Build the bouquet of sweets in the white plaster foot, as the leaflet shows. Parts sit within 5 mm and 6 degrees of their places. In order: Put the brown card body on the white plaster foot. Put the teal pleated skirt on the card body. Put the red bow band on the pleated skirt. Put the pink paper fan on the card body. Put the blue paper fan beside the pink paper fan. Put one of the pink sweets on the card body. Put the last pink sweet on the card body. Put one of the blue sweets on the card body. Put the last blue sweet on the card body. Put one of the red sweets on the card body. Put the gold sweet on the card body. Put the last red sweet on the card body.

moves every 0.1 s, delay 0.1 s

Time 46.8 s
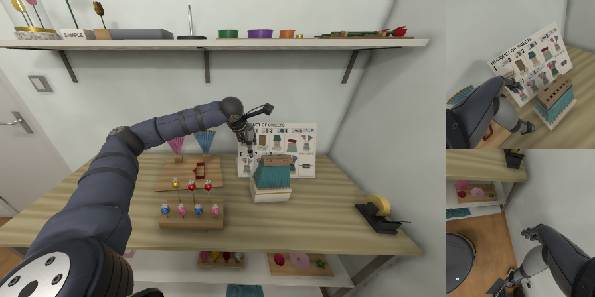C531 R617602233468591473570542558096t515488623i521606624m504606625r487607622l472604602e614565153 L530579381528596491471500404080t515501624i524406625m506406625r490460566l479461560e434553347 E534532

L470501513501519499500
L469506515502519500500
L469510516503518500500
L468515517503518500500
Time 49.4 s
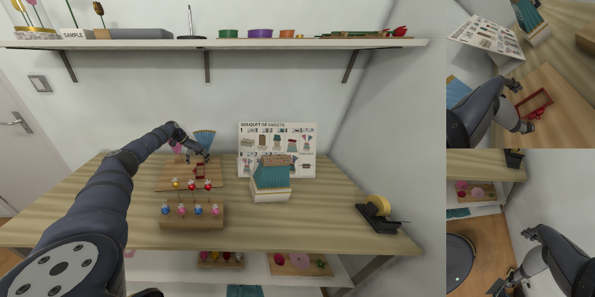C531 R617602233468591473570542558096t515488623i521606624m504606625r487607622l472604602e614565153 L468623418500600500400500492080t515501624i524406625m506406625r490460566l479461560e425571343 E534532

L500512500
L500518500
L500521500
L500521500
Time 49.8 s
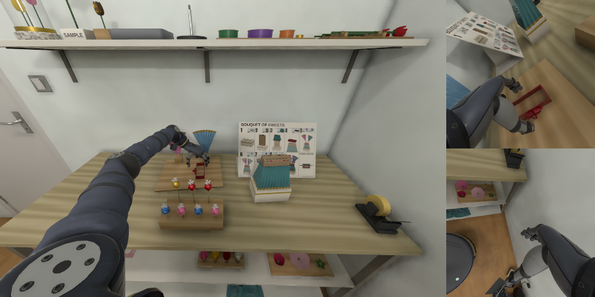C531 R617602233468591473570542558096t515488623i521606624m504606625r487607622l472604602e614565153 L468629418500600500400500492080t515501624i524406625m506406625r490460566l479461560e426573343 E534532

L500518500
L499513500
L500509500
L500505500
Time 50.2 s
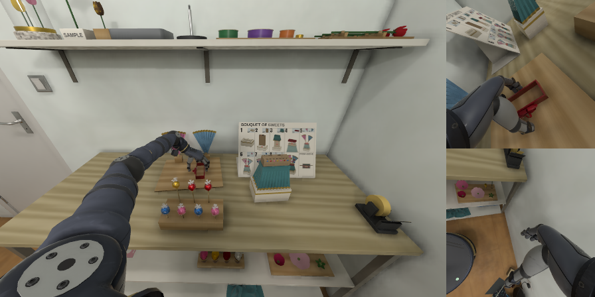C531 R617602233468591473570542558096t515488623i521606624m504606625r487607622l472604602e614565153 L468636418500600500400500492080t515501624i524406625m506406625r490460566l479461560e428576343 E534532

hold
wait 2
Lt500494500i500505500m500505500
hold
Li500505500m500505500
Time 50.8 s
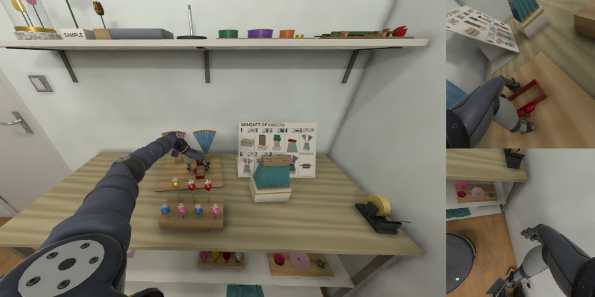C531 R617602233468591473570542558096t515488623i521606624m504606625r487607622l472604602e614565153 L468637418500600500400500492074t515498624i524409625m506409625r490460566l479461560e428577344 E534532

Li500501500m500501500
Lt500498500i500501500m500501500r500500499l500500499
Li500501500r499500500
Lm500501500r500500499
Lt500498500r500500501
Li500501500r501500500
Lm500501500
Lr500500499
hold
Li500501500
hold
L500499500t500498500m500501500l501499499
L501494500i500501500e498493500
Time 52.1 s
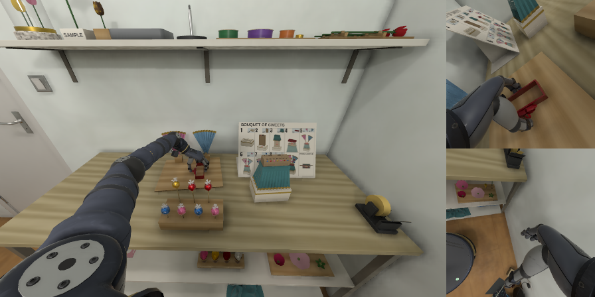C531 R617602233468591473570542558096t515488623i521606624m504606625r487607622l472604602e614565153 L468637418500600500400500492066t515493624i524412625m506412625r490460565l478461559e428577344 E534532

L501487499500499500500
L503479499500497500500
L507471499500494500500
L512464498499489500500
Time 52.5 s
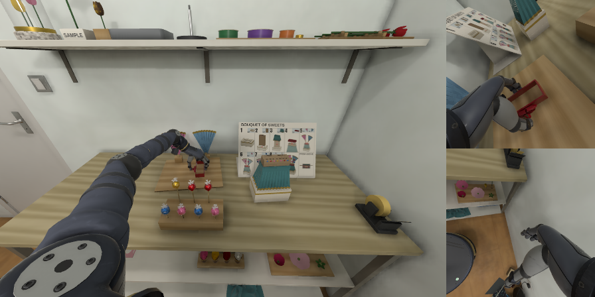C531 R617602233468591473570542558096t515488623i521606624m504606625r487607622l472604602e614565153 L469632417500600500401500490066t515493624i524412625m506412625r490460565l479460558e426574343 E534532

L517459497499485500500
L522458495499483500500i500501500m500501500
L526458494499482500500
L529459493499481500500
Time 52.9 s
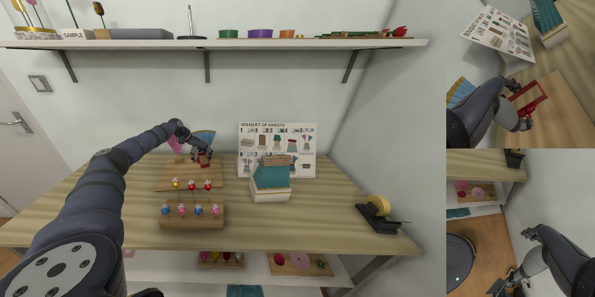C531 R617602233468591473570542558096t515488623i521606624m504606625r487607622l472604602e614565153 L476616416500600499405499470066t515493624i524413625m506412625r490460565l479460558e419568341 E534532

L531460491499480500500
L533461489499480500500e502483503
L536463487499481500500
L538465485499481501500
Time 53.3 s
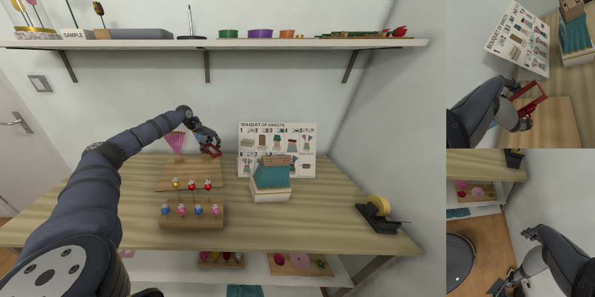C531 R617602233468591473570542558096t515488623i521606624m504606625r487607622l472604602e614565153 L489598412500600498417498444065t515493624i524413625m506413625r490460565l479460558e418561341 E534532

L540468484500481501500
L543471482500480500500l500500501
L545475480500480500500
L546479478500481500500e533484511
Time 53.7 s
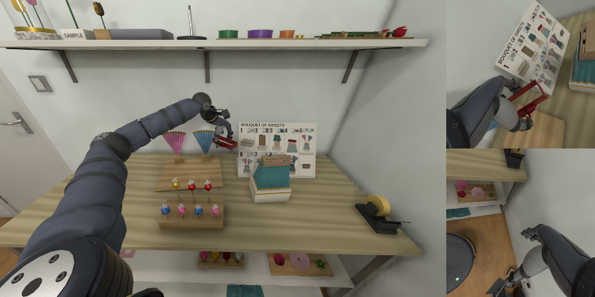C531 R617602233468591473570542558096t515488623i521606624m504606625r487607622l472604602e614565153 L506585405500600497436498423065t515493624i524413625m506413625r490460565l479460558e426556344 E534532

L547483477500481500500e538481510
L548488476500480500500
L548492474500480501500
L548497474501481501500
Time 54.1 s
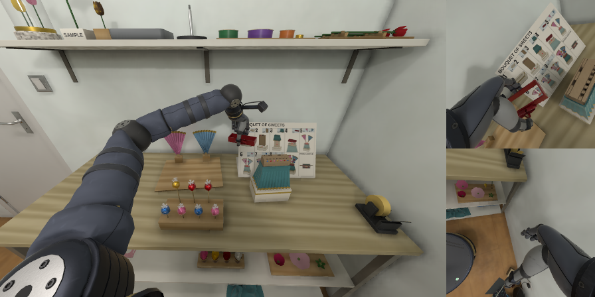C531 R617602233468591473570542558096t515488623i521606624m504606625r487607622l472604602e614565153 L525577395500600498461498408065t515493624i524413625m506413625r490460565l479460559e441549348 E534532

L547502474501481500500
L544506475501482500500e550491498
L540508476501484500500e548494496
L532507480501486500500e542499495
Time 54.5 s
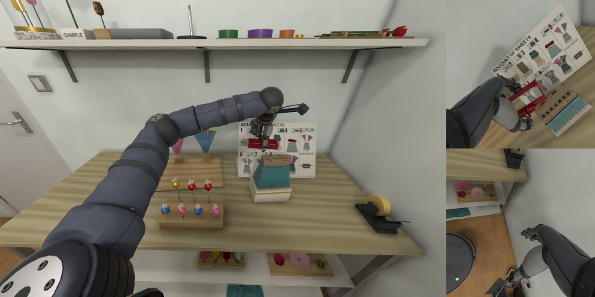C531 R617602233468591473570542558096t515488623i521606624m504606625r487607622l472604602e614565153 L545577383500600499488499401065t516493624i524413625m506413625r490460565l479460559e463545348 E534532

L524508485501490500500e531501495
L514506491501494500500e519500496
L506503496500497500500
L502501499
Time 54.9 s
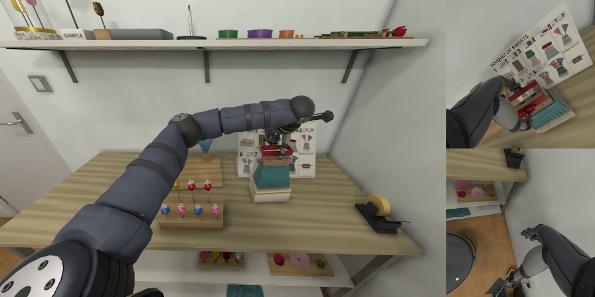C531 R617602233468591473570542558096t515488623i521606624m504606625r487607622l472604602e614565153 L556580376500600501503501400065t516493624i524413625m506413625r490460565l479460559e476544346 E534532

hold
hold
hold
hold
L500501500499499499500
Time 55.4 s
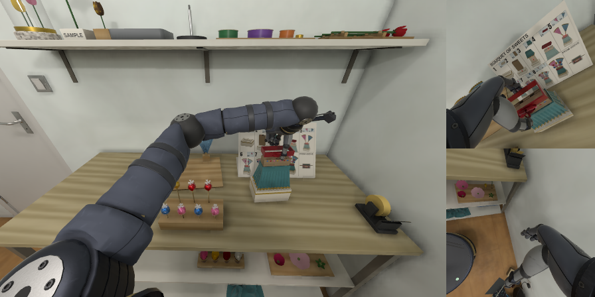C531 R617602233468591473570542558096t515488623i521606624m504606625r487607622l472604602e614565153 L557581376500600500504500400065t516493624i524413625m506413625r490460565l479460559e477544346 E534532

L499503501497499499500
L499505502496500499500
L499506503496500498500
L500506503496499498500
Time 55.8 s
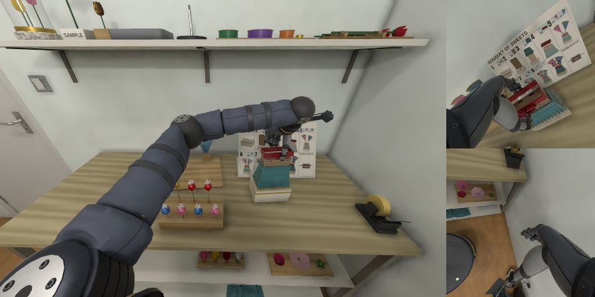C531 R617602233468591473570542558096t515488623i521606624m504606625r487607622l472604602e614565153 L557582376501600496505496400065t516493624i524413625m506413625r490460565l479460559e477545346 E534532

L499504502497499499500i500501500
L500502501498500500500
L500503500
L500505500
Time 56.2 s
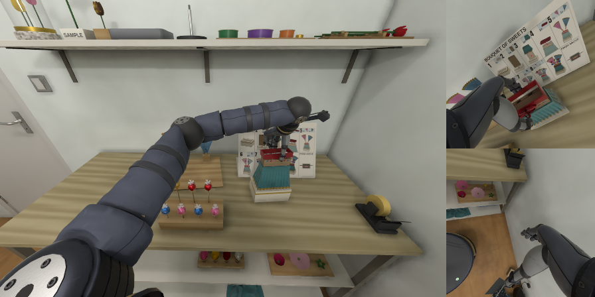C531 R617602233468591473570542558096t515488623i521606624m504606625r487607622l472604602e614565153 L557584377503600492506492401065t516493624i524413625m506413625r490460565l479460559e477547346 E534532

L500504500
L501502499
L502500498
L502500498
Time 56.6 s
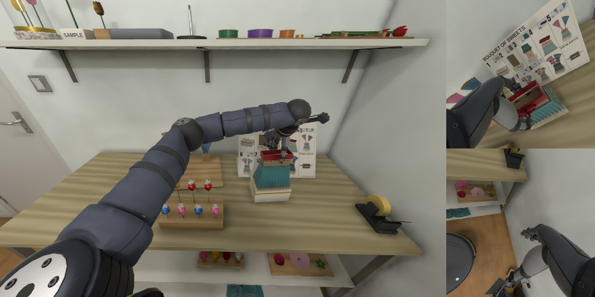C531 R617602233468591473570542558096t515488623i521606624m504606625r487607622l472604602e614565153 L557585376503600492506492401065t516493624i524413625m506413625r490460565l479460559e477548347 E534532

L501501498501500500500
L501503499503500501500
L500504499504500502500
L500505498504500502500
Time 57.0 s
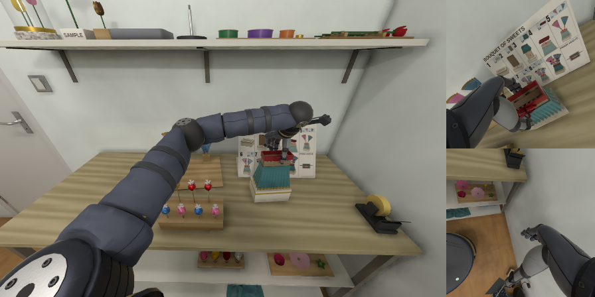C531 R617602233468591473570542558096t515488623i521606624m504606625r487607622l472604602e614565153 L558586376502600495506495400064t515492624i524413625m506413625r490460565l479460559e478548346 E534532

L500506499504500502500
L500507499504500502500
L500505500
hold
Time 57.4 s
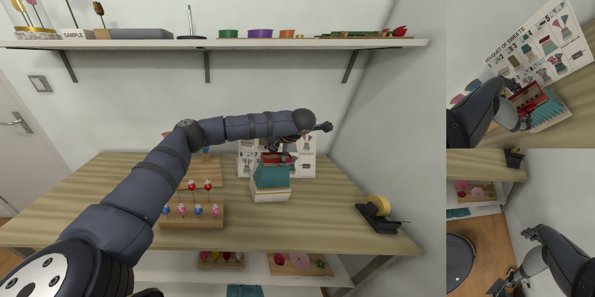C531 R617602233468591473570542558096t515488623i521606624m504606625r487607622l472604602e614565153 L557589376499600501506501400064t515492624i524413625m506413625r490460565l479460559e478549346 E534532

hold
hold
hold
L499501500500500499500m500501500
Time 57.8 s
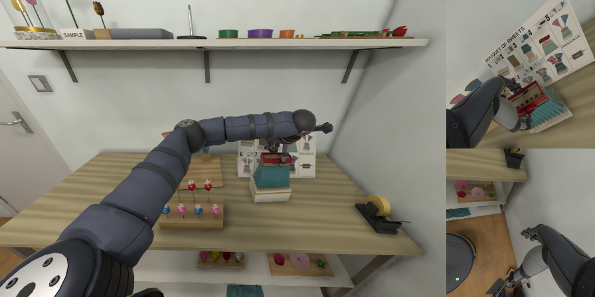C531 R617602233468591473570542558096t515488623i521606624m504606625r487607622l472604602e614565153 L557589376499600501506501400064t515492624i524413625m506413625r490460565l479460559e479549346 E534532

L499503500500500498500
L499504500500500497500
L499506500499501496500
L499508500
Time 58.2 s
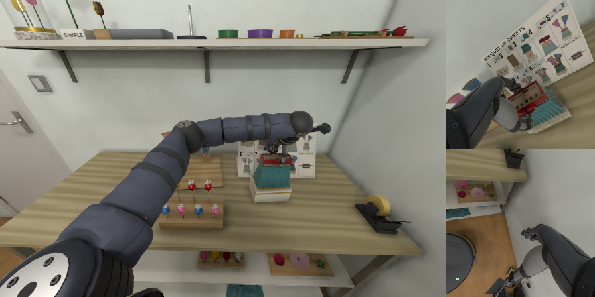C531 R617602233468591473570542558096t515488623i521606624m504606625r487607622l472604602e614565153 L557590376502600500506500400064t515492624i524413625m506413625r490460565l479460559e477550347 E534532

L499507500500500498500
L500505500
L500504500
hold
